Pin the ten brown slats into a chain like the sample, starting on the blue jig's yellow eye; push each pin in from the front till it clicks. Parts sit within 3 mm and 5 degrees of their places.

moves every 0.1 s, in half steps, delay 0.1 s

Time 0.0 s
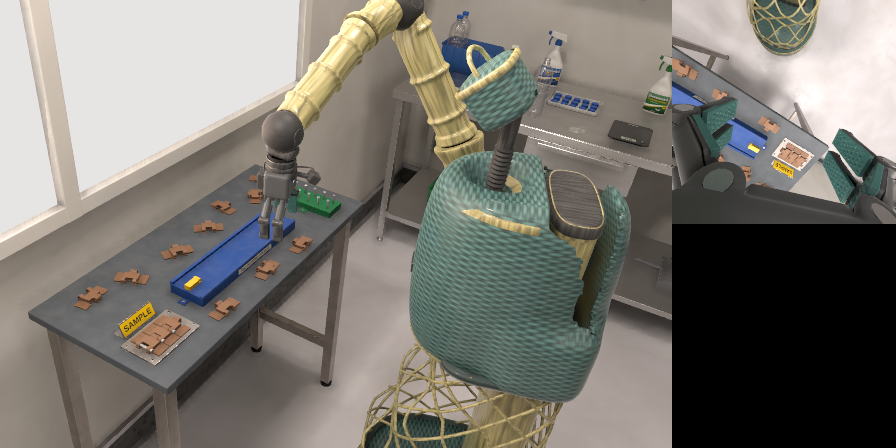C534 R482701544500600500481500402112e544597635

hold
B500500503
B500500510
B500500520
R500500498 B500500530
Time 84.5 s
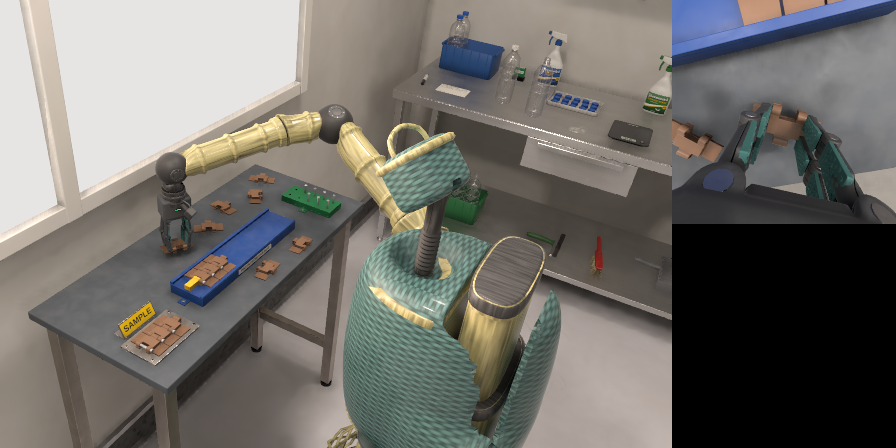C534 R406766613500600500416500446041e512692668

R546460492500532500500
R562480489498544500500e547460511
R573492486498554500500e553462514
R581498485500560498500
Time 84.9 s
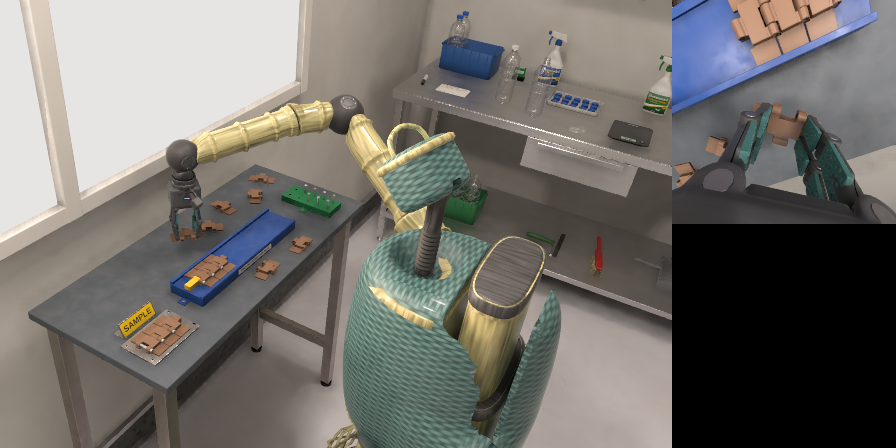C534 R416757611499600500405499468041e520684669

R583500486498562498500
R581500485498562498500
R577504487500558498500
R570514488500552498500
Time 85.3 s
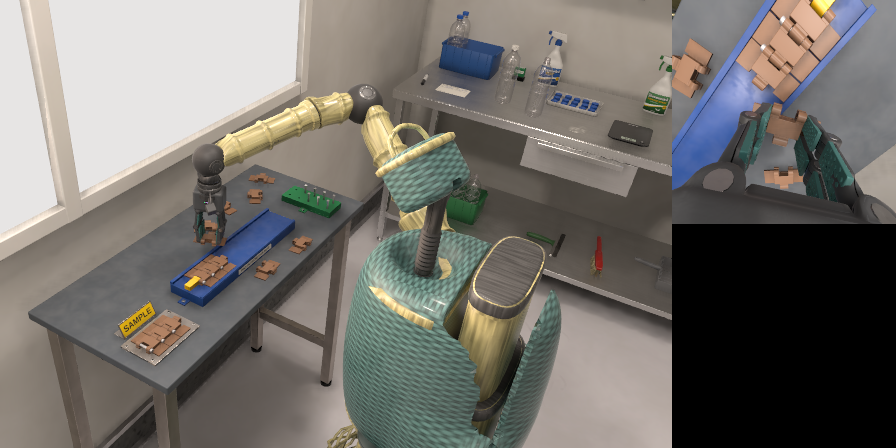C534 R433757608499600500401499513041e533676672

R558520488498542498500
R541522494498532500500
R525518496500520500500
R510508497
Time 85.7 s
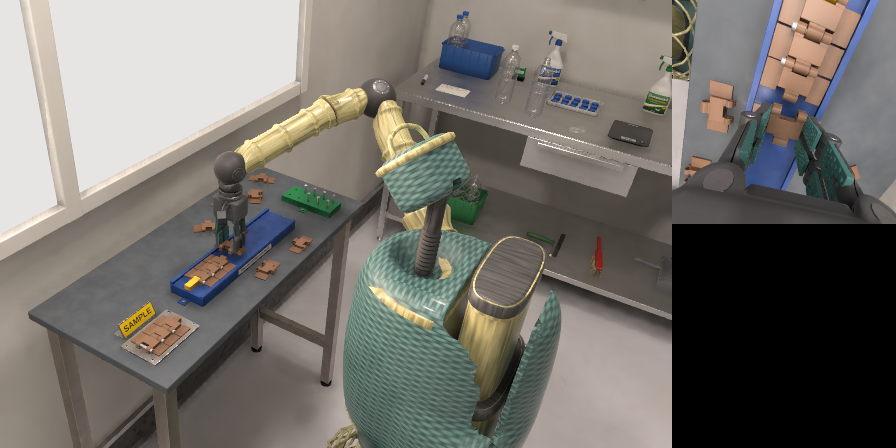C534 R445760606500600500410500543041e541672673

R502502498500502498500
hold
hold
R500506500500498502500
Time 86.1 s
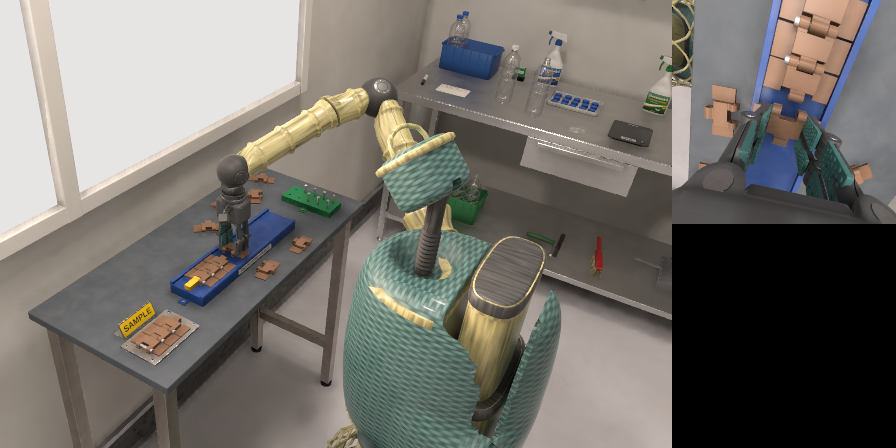C534 R448762606501600500413501549041e542672673

R502512502
R497512506
R491508505
R494508499
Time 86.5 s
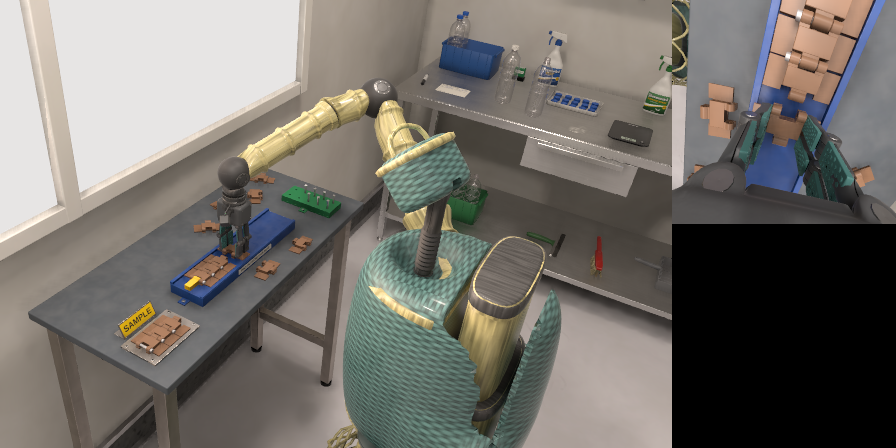C534 R448764607500600500412500548041e542673674

R497510495
R497508493
R497502492
R496502487
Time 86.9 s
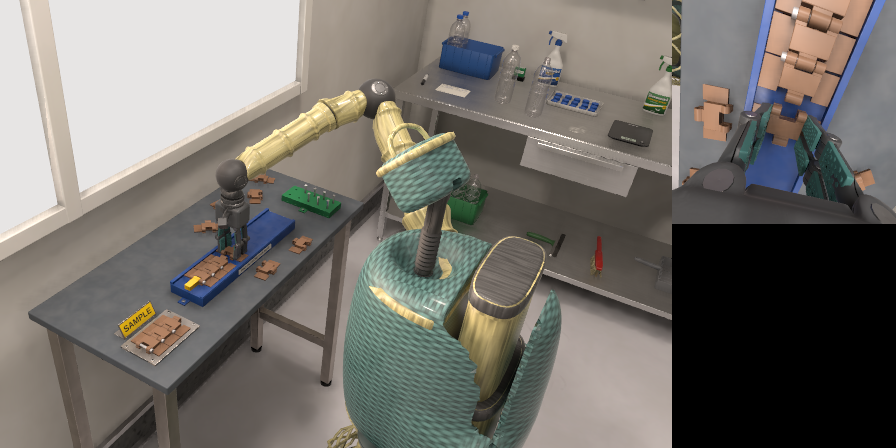C534 R447765606500600500412500548041e540673674

R494502487
hold
hold
hold
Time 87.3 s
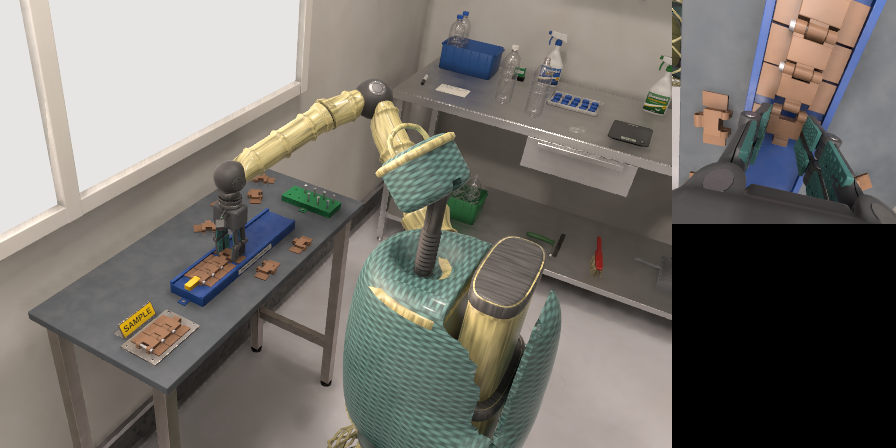C534 R446765604500600500412500548041e538673672

R497502492
R494502487
R494502489
R497502493500500500512
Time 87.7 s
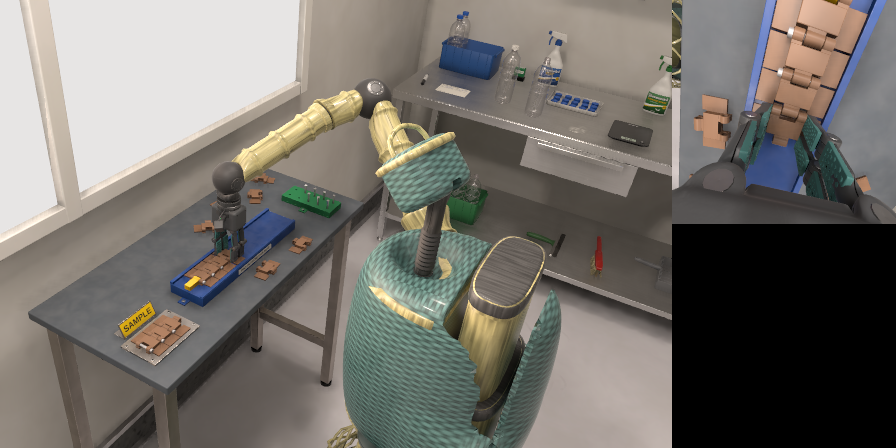C534 R445765603500600500412500548041e537672672

R500502498
hold
hold
R500496500
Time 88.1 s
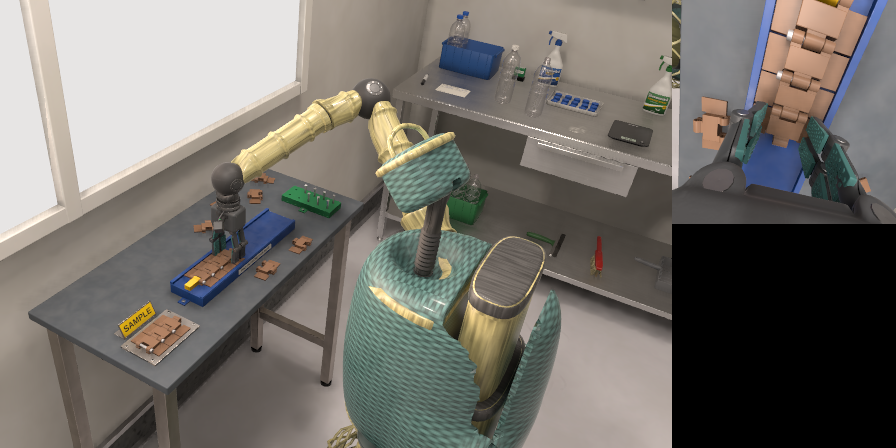C534 R445766602500600500412500548054e536672671

R500480500
R502462502
R510454518507504497500
R519454539513508494490
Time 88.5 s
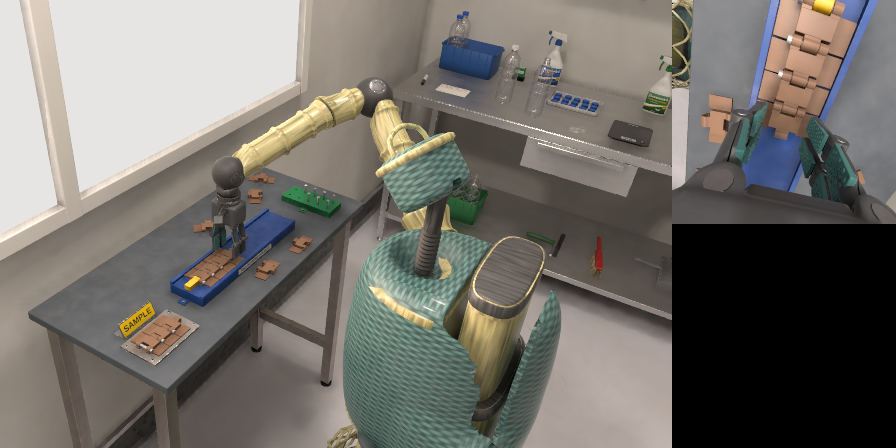C534 R445760603500600501412500548054e538671671

R531468565520514487500
R544486589527518482500
R550494604529520478500
R553496609532522476500
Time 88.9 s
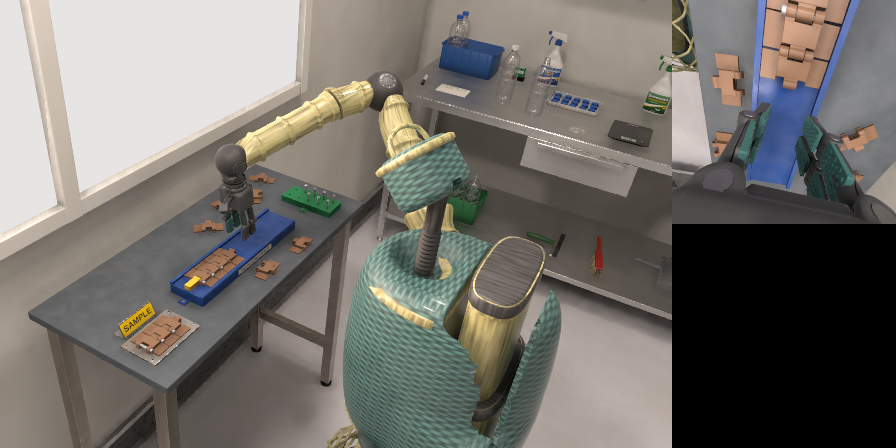C534 R453755619512598516418500558044e544665670

R553498609532522474500
R551498606530522472500
R551498608529522470500
R553498609529522470500
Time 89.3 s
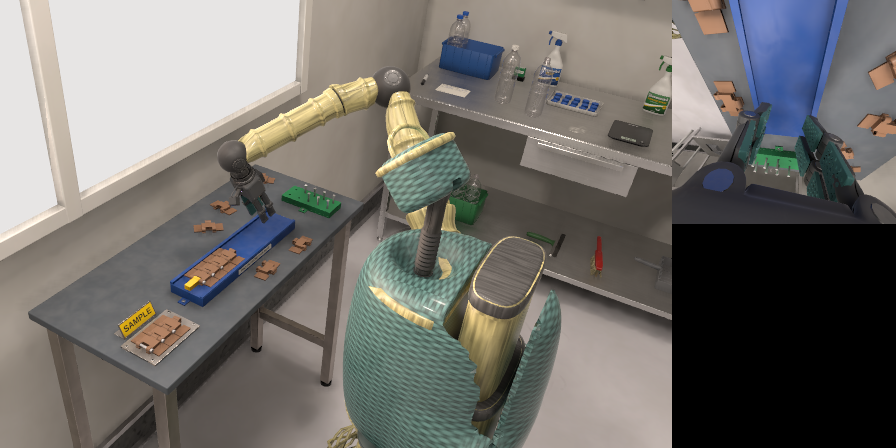C534 R463754640531590531428501569044e549661668

R553498609529522470500e488456454
R553498607527522468500e473434423
R552492604527522468500e457440417
R549494606523520467500e445458421
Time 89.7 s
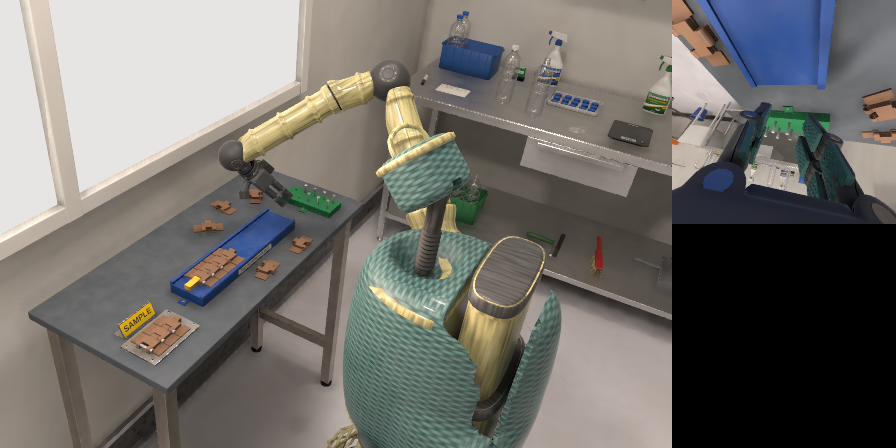C534 R476753666559570540443502582044e547654660

R553498611521520465500e429472421
R551498606521520467500e418488427
R543494591518518470500e419504442
R537494580514516474500e421514448
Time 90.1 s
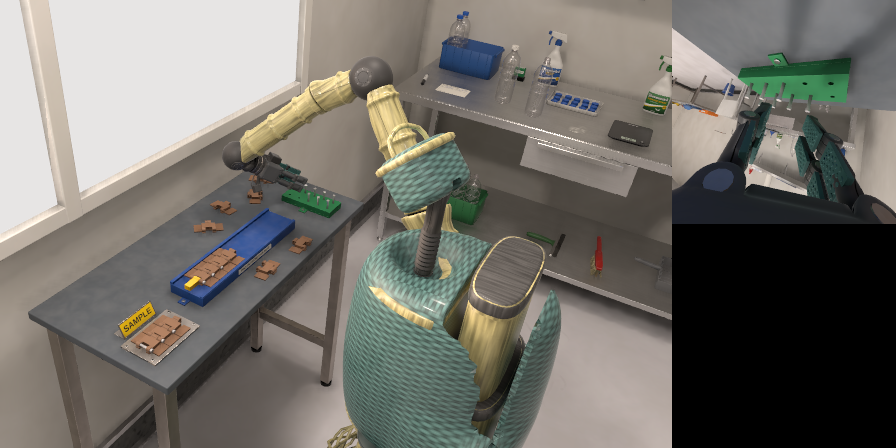C534 R488753690580547537457501590044e533648644

R528498559511510479500e440516467
R515498535508504487500e469514489
R508500513
R503500505500500498500
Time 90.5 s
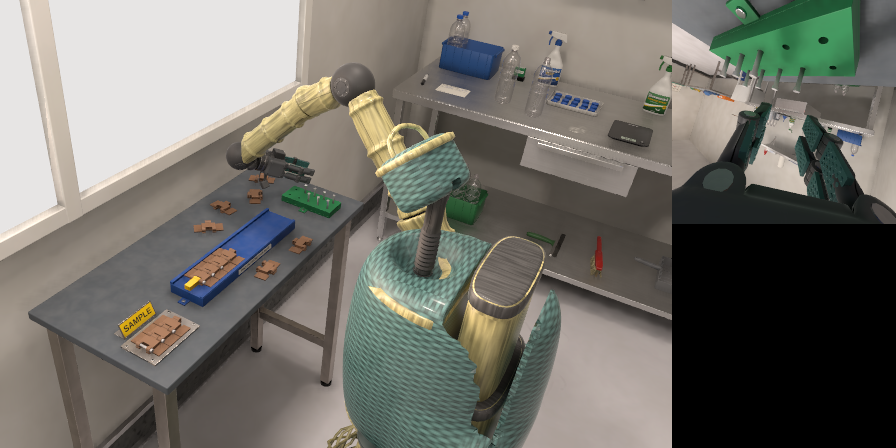C534 R493752700588534534464501593044e521651638

hold
hold
R500516498502500500478
R500532498
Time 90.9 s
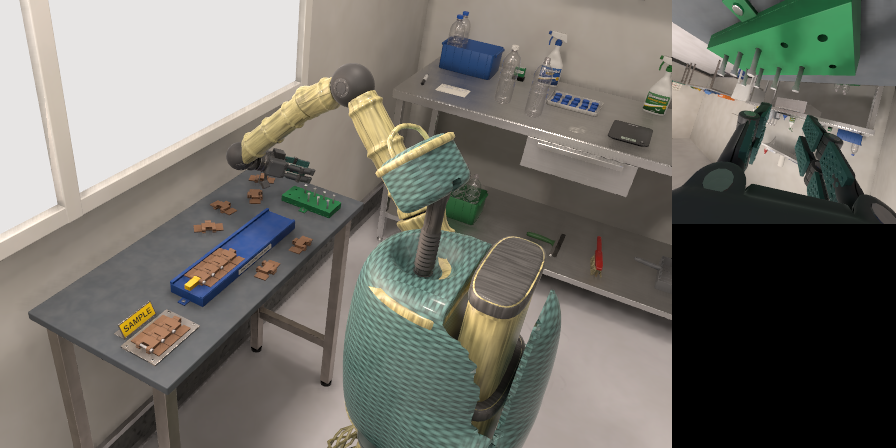C534 R493753701588533534464501593043e521651638

R498534500
R498528500
R500518500
R500510500500500500478
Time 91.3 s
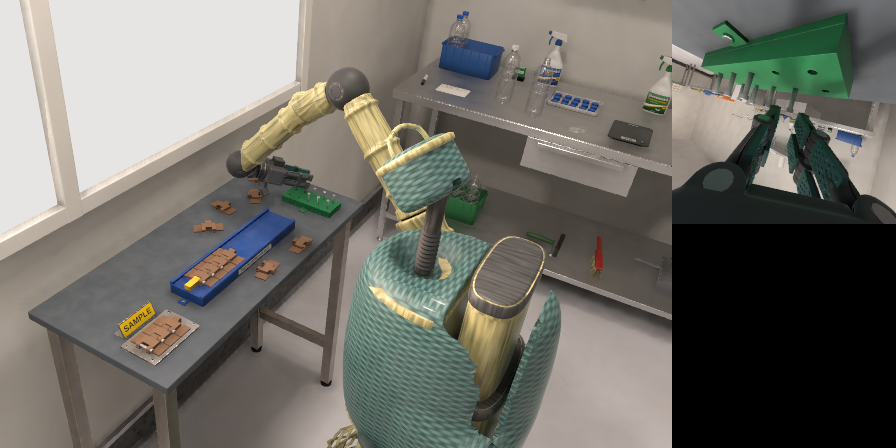C534 R493759701588533534464500593022e518655640

hold
R500502498
hold
R500498500
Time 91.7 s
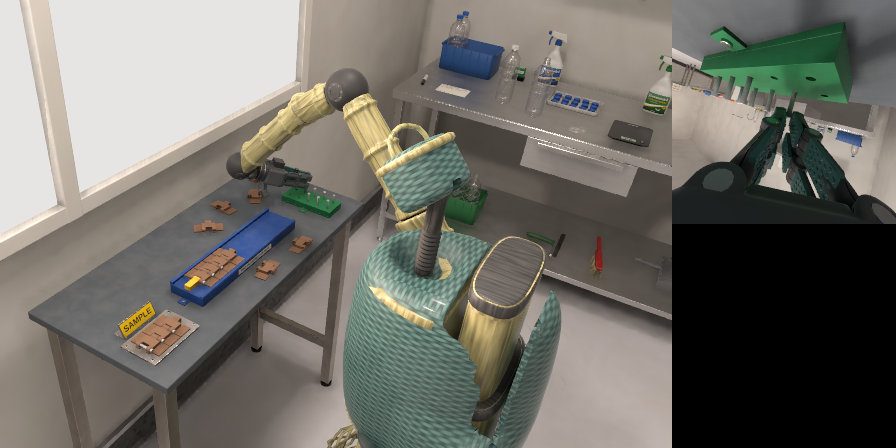C534 R493760701588533534464500593008e517655641

R500476500
R498452498
R498438484497504506500
R495442467497506510500
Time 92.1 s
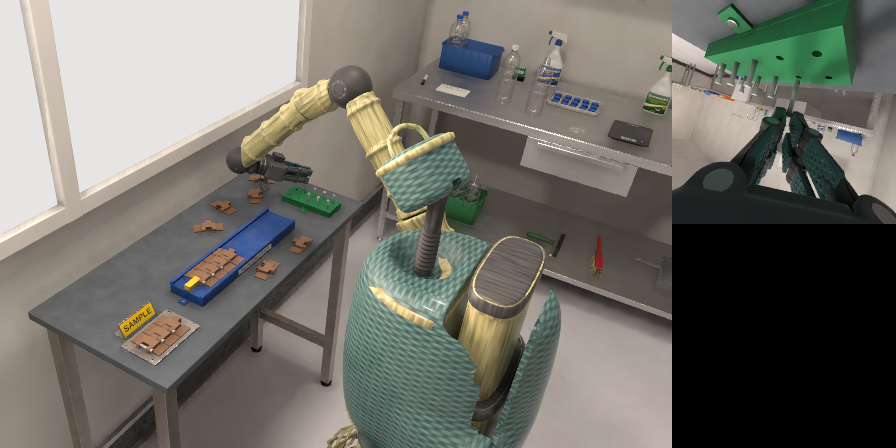C534 R493754700588534533464501593008e519653639

R487466437493514521500e537462481
R477492406489520533500e542464486
R474506389488524541500e550464491
R474510383488526543500e556464492
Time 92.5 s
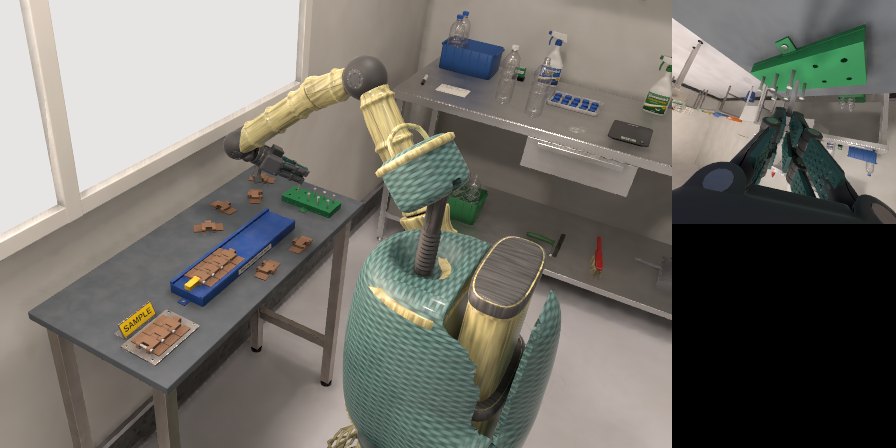C534 R489748684583552522475500597008e528644635

R473512381489528545500e560464492
R471514379493528546500e567468498
R471514379495528546500e589486539
R473512381495528548500e607512586
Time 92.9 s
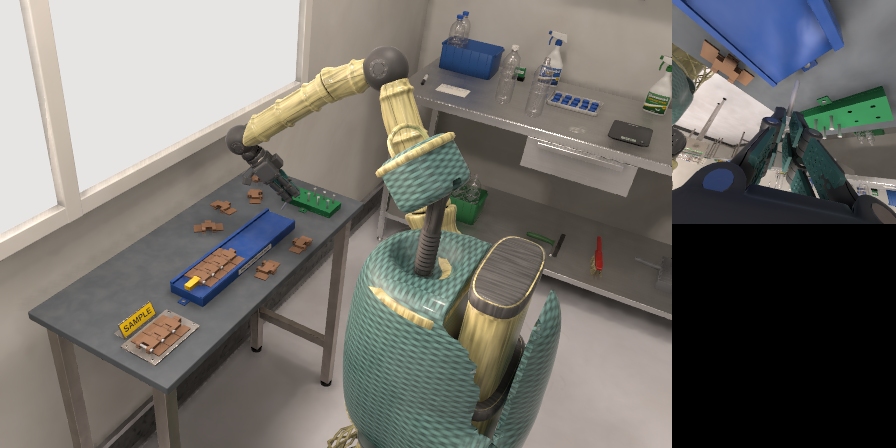C534 R483751658563577505494499600008e540637633

R474512383497528548500e606530604
R473512381499528546500e590544602
R469512378503526547500e570552591
R471510383506526545500e547534555
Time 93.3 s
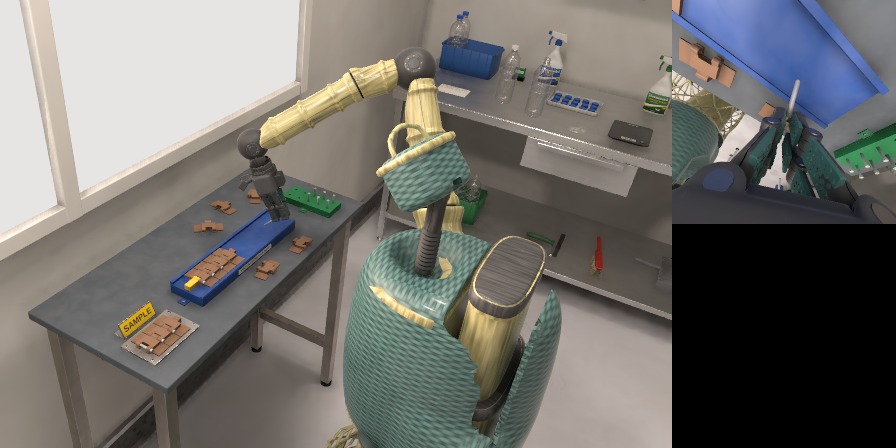C534 R477754632533594496513499599008e561641651

R472510385508528546500e525512522
R471512383508526544500e509484483
R473516393508522540500e492458442
R475520405511520536500e480442412
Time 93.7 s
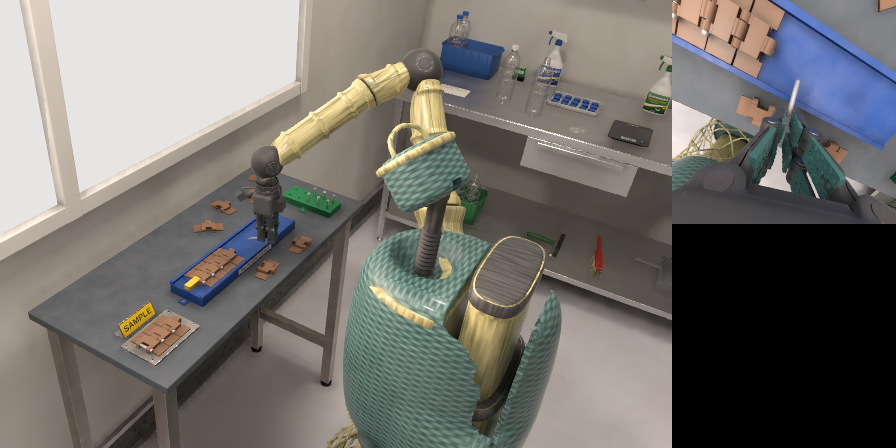C534 R470756607500600500532500595008e566643655

R477524424510518530500e471442405
R478528440509514523500e465450404
R481530453507512519500e464456402
R484530459506510515500e464462400
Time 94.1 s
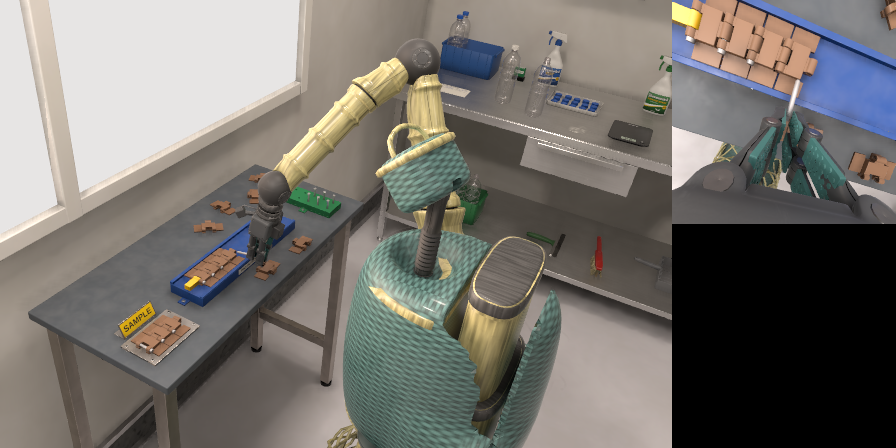C534 R465762592481598510544500590008e560631635

R488522470505506511500e471472419
R493514481503504508500e483484447
Re494492475
R500502498
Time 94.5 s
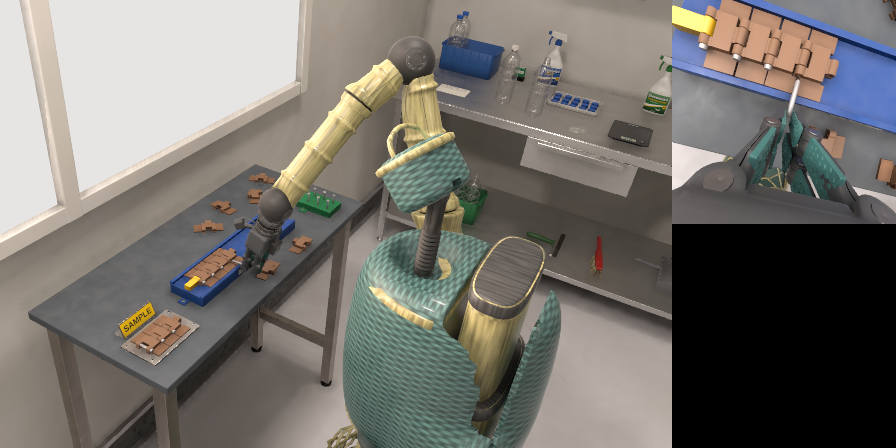C534 R463766586474595514548500588008e553625617

hold
hold
R498502502
R496504501
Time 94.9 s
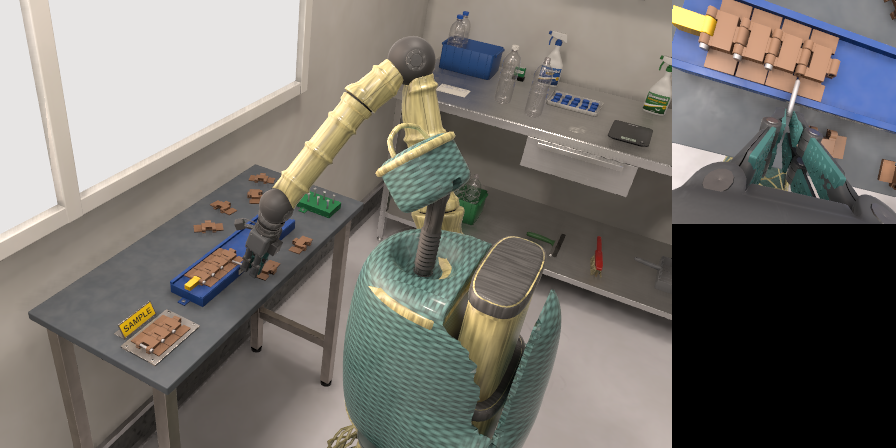C534 R463766586473595514548501588008e553624616

R494502501
R492500503
R491500505
R491500505
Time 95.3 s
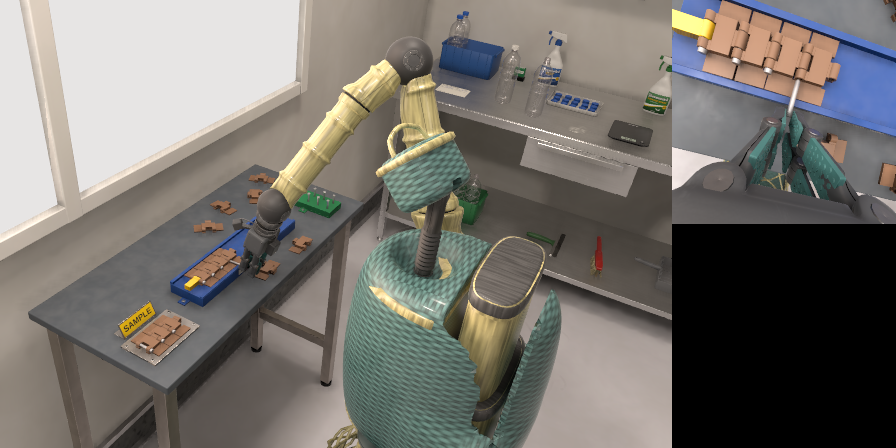C534 R461766587474595514548501588008e552625617

R493500503
hold
hold
hold
R493500503
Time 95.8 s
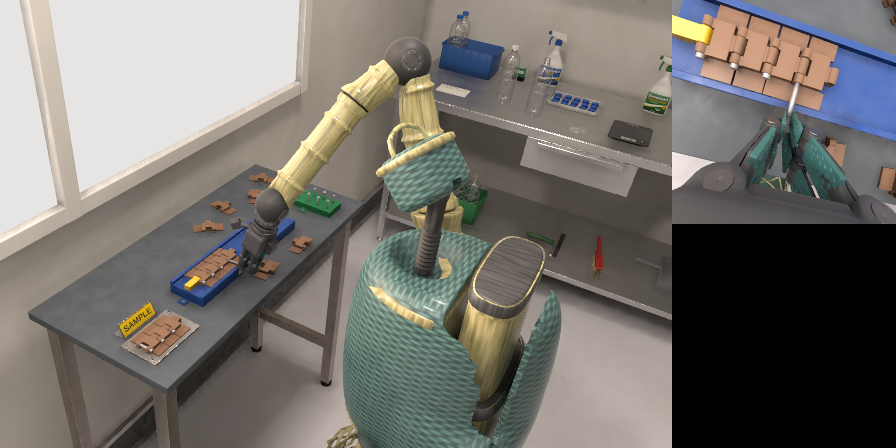C534 R460766588473595514548501588008e551625617

R485500506
R482500510
R484500510
R489498506
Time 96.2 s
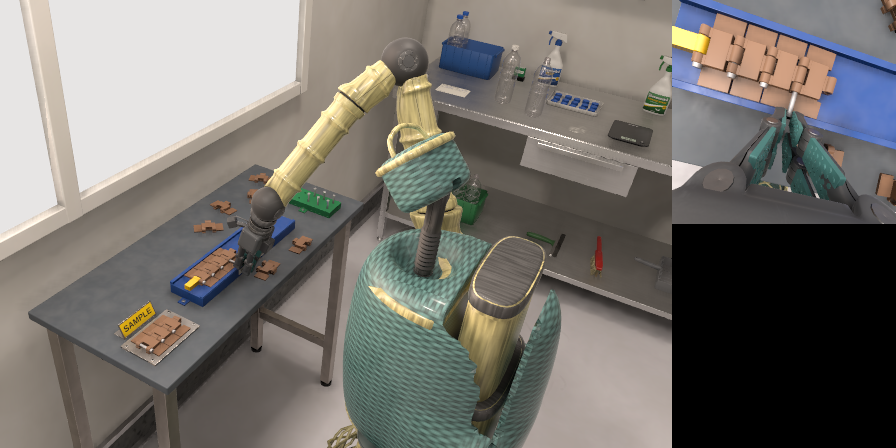C534 R457767589474596513548501588008e550626619

R492498503502500500510
R496500501
hold
hold
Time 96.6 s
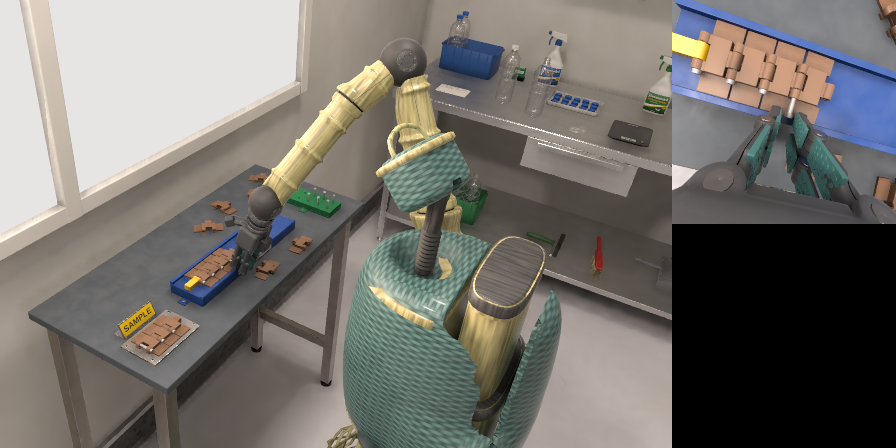C534 R456766590474595514547500588018e549627619

R500502500498500498500
R504500499492500487500
R509498495486500474500
R509498495483500467500
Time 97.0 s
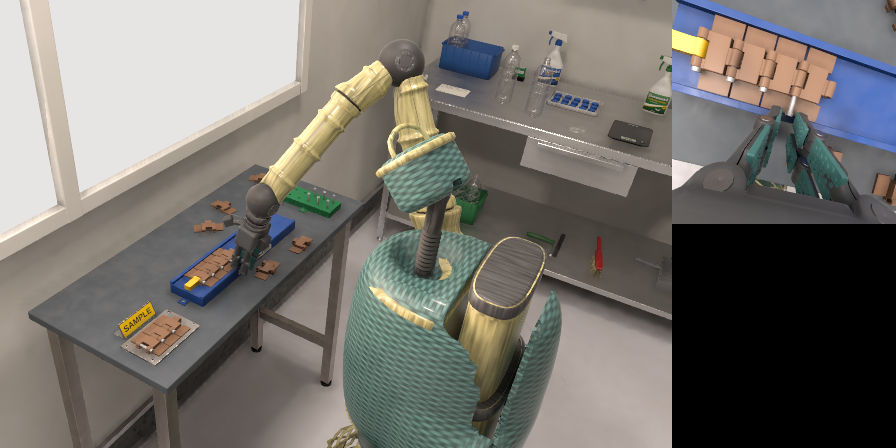C534 R457766589480597511548500588018e548629624

R509498493482500469500
R507496493487500476500
R505496497490500482500
hold
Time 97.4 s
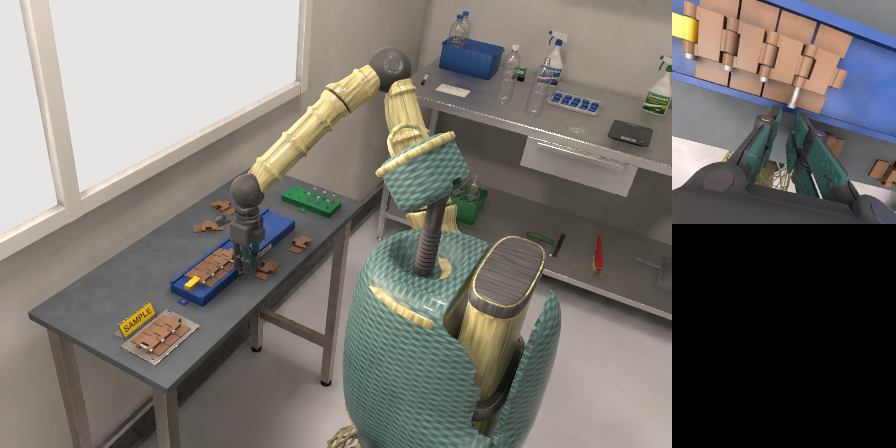C534 R459765588501600500548500588018e543639640

hold
R502500498
R502500498500500500482
hold
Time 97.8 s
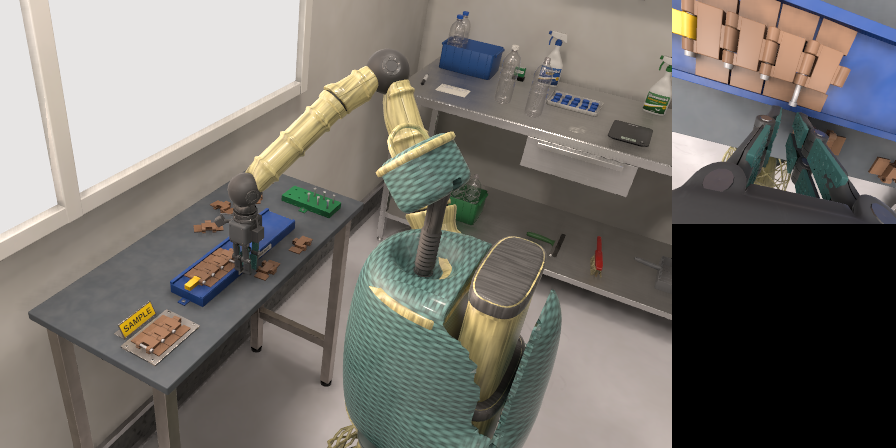C534 R459765588503600498548500588018e543641642

hold
hold
R494500501
R483502508
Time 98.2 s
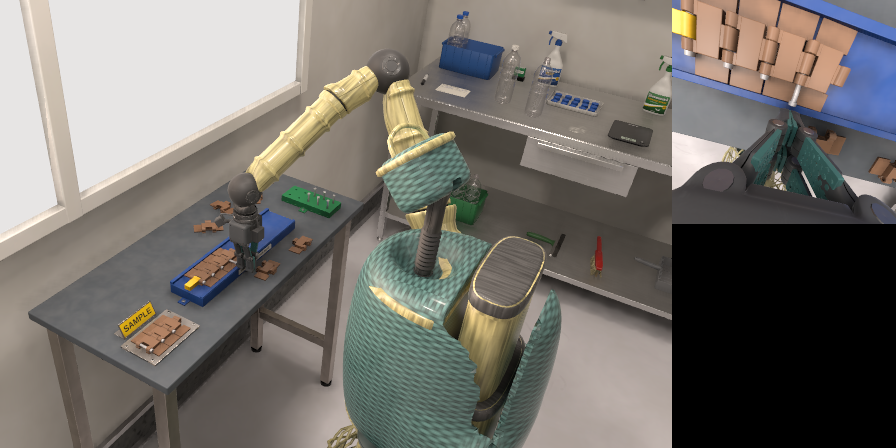C534 R459765588503600498548500588000e543641642

R478502513
R478502513
R476500513
R476500511
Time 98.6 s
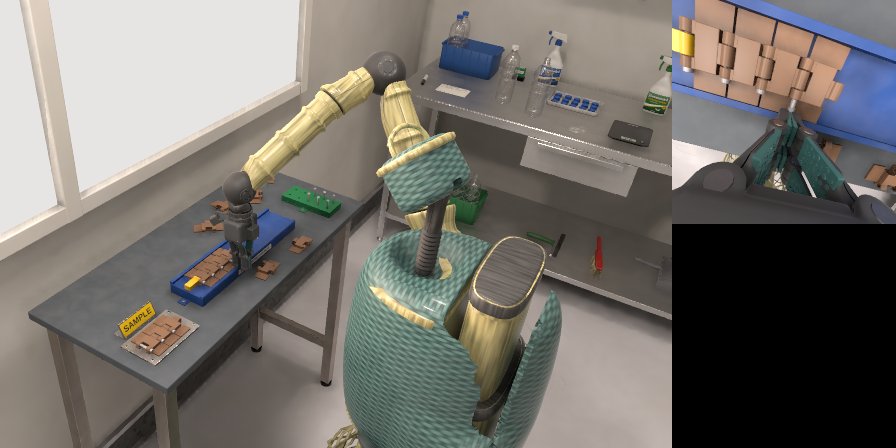C534 R455766591503600498548500588000e540643643

R480500509
R487500508
R487500508
hold
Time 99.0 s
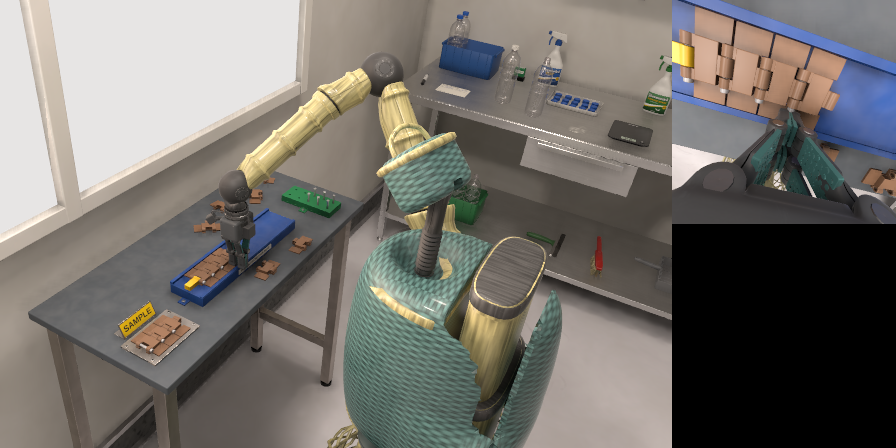C534 R453766591504600497547500588000e539644644

hold
R496500501
R507500497
R515496494
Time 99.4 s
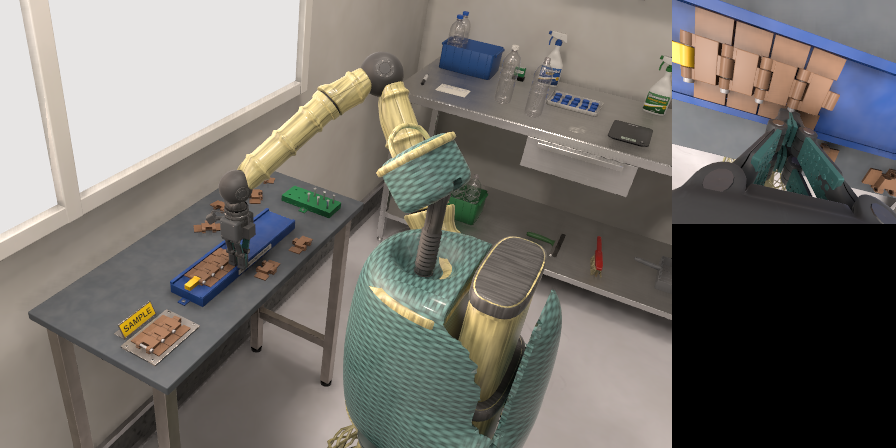C534 R453766591503600498548500588000e539644644

R522488491
R522474499502498500500
R529462510502496500500
R549466527502494502500e570488520
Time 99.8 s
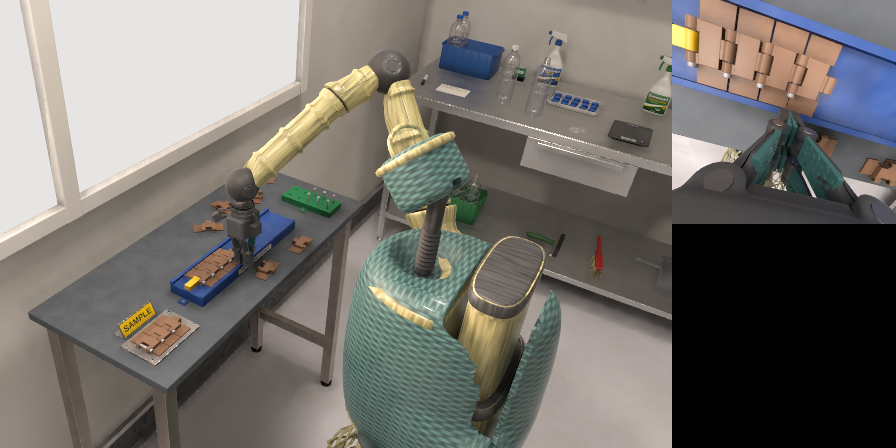C534 R458762591503600499547500588000e543642644

R563482537501492504540e581494530
R558508533502492502540e558502529
R539530524500492500540e525506520
R522534513500496500540e508506511
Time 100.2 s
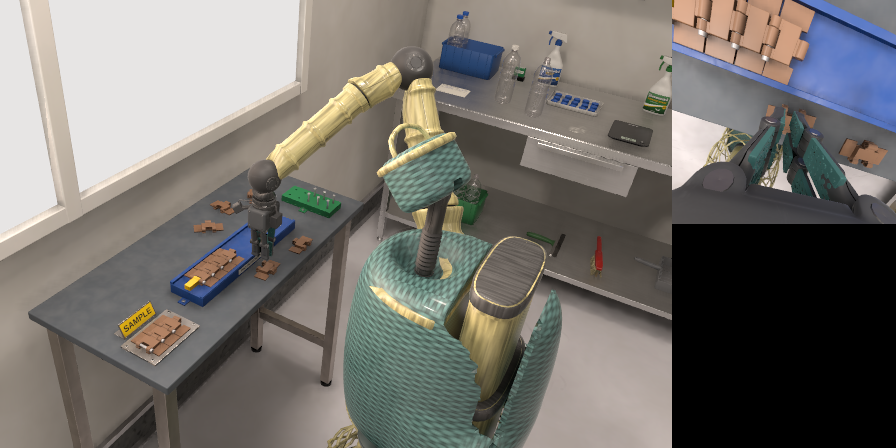C534 R470760598500600500542500591021e558640649

R515522508502498500521e503504507
R508510503
hold
hold
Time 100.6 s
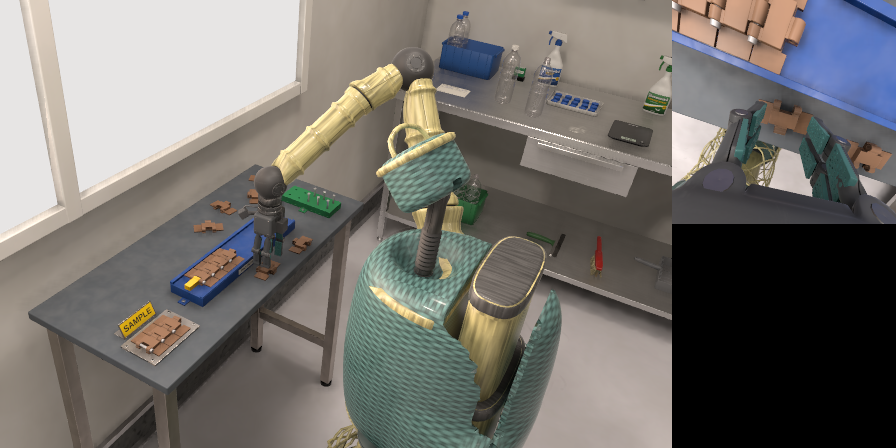C534 R472765599500600500540500592055e559641651

hold
R502508500
R500518500
R500530498
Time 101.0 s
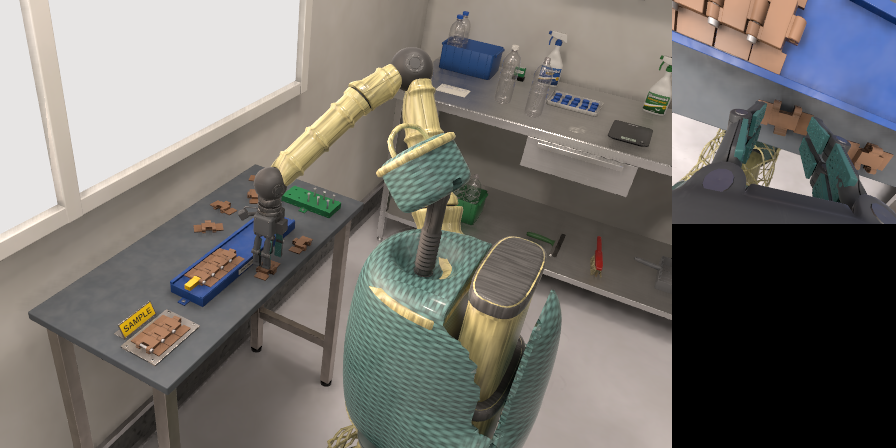C534 R472766599500600500540500592055e559641651

R503534496
R500526498
R500516500500500500476
hold
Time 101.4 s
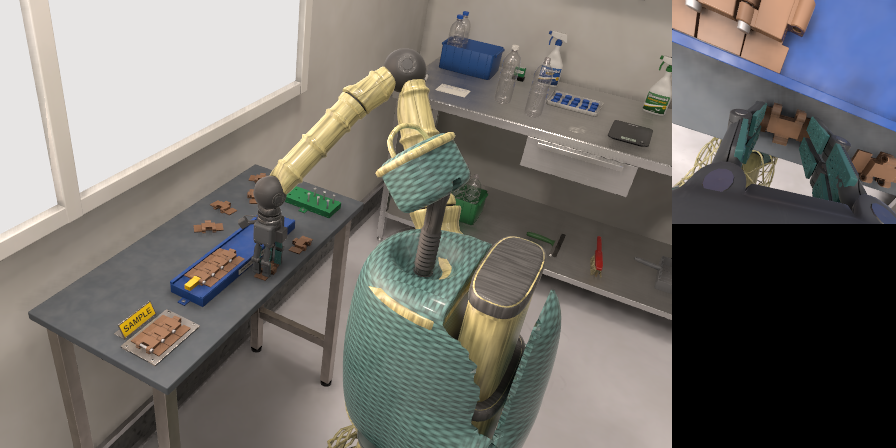C534 R473772599500600500540500592055e555642651

hold
hold
R500498498
R500486498
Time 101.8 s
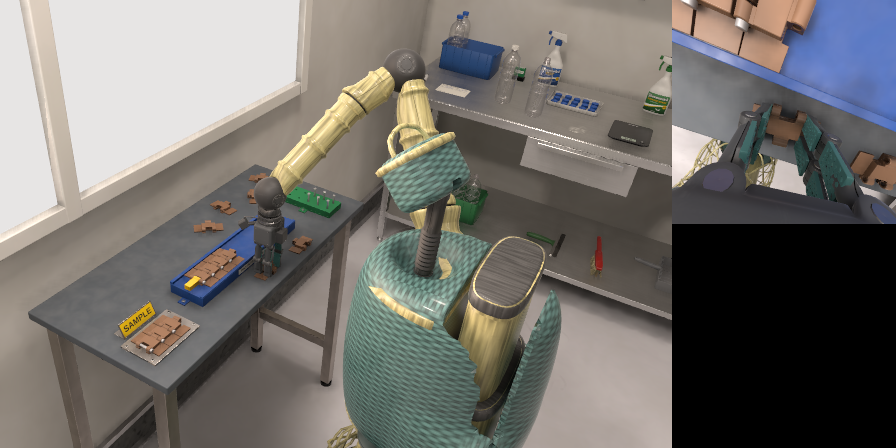C534 R473773599500600500540500592041e554643651

R500468500
R500450500500498500500
R498438502500494500500
R493446505500484500500
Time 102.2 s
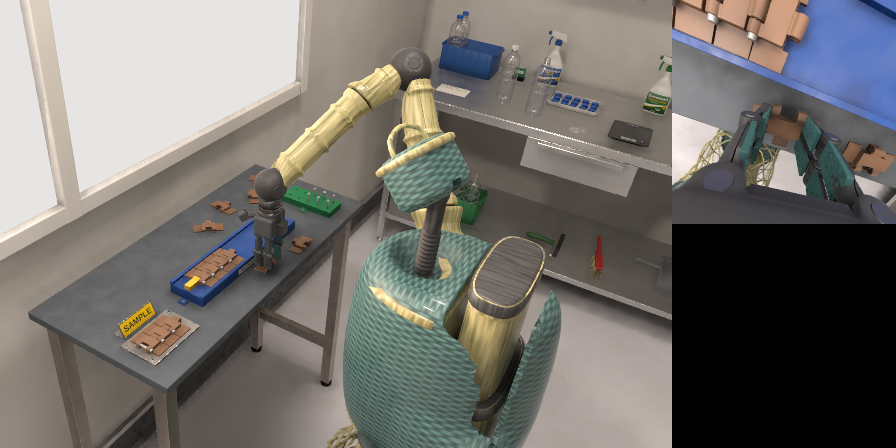C534 R473764599500600500539500592041e558642651

R487460508500474500500
R480478513500462500500
R477490517500452500500
R473496518500446500500
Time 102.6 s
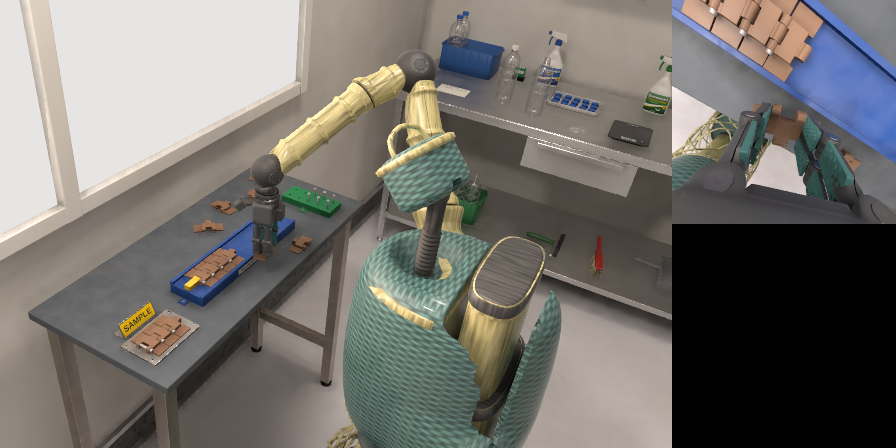C534 R469757602500600500516500599041e562644656

R473500518500444500500
R473500520500444500500
R473500518500444500500
R473500518500444500500
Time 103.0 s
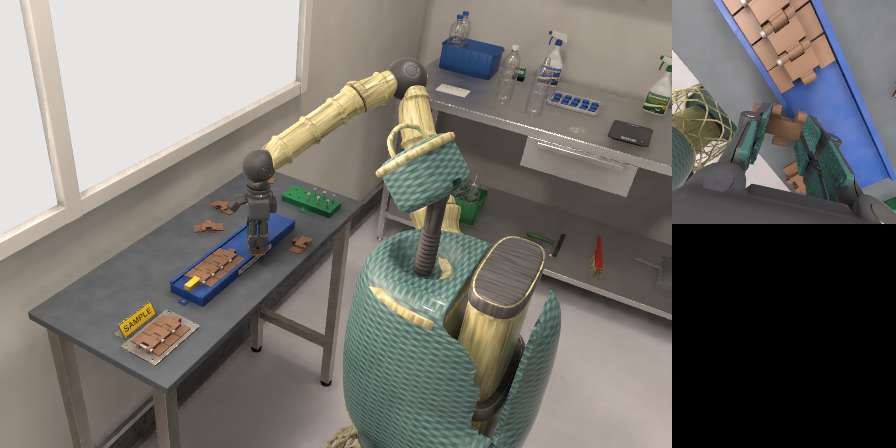C534 R463757606500600500474500596041e559653664

R473502518502444500500e485530522
R473506520500444502500e485530520
R475510519500444500500e482534524
R473516518500446500500e478536523
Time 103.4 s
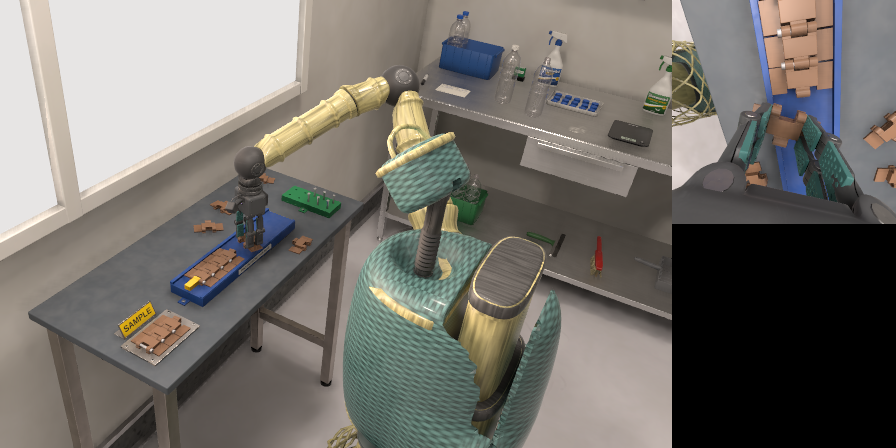C534 R457757611500600500435501576041e555661670

R475522517502450500500
R482518514502462502500
R489510508500476502500
R495504503500488500500
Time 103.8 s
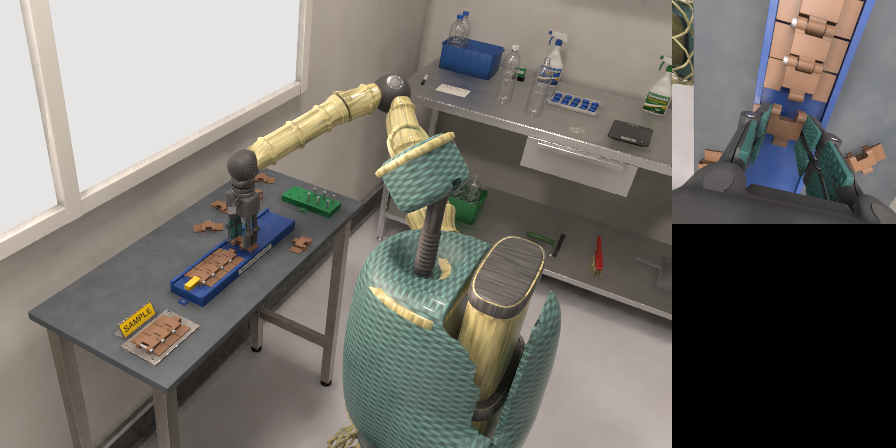C534 R453761614500600500415500553041e551668674

hold
hold
hold
hold
hold
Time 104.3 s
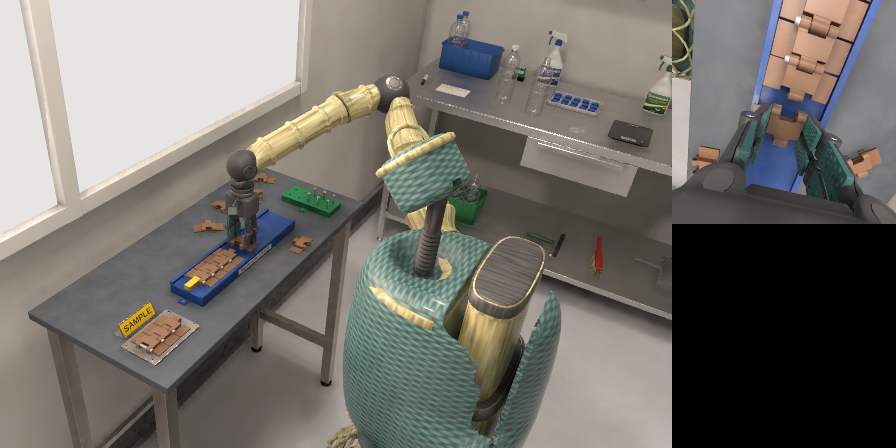C534 R452762614500600500412500548041e550669675

R500506500
R500512502
R496512501
R492508501
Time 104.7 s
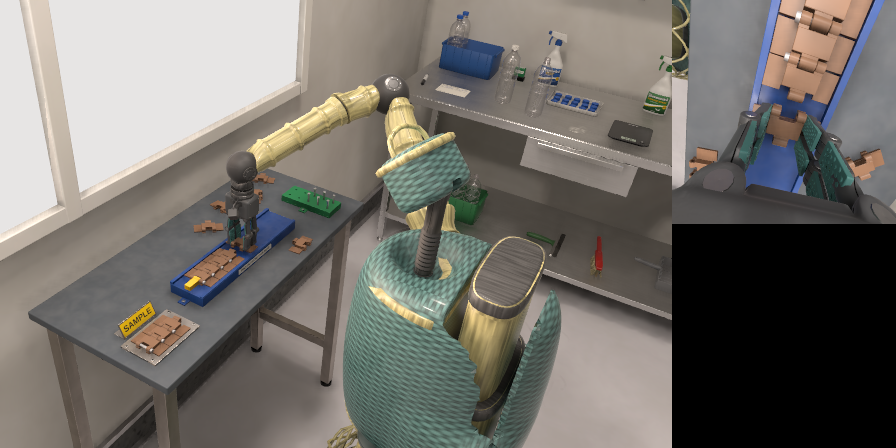C534 R452763615500600500412500548041e550669675

R494508499
R496510497
R499506494500500502500
R499502492
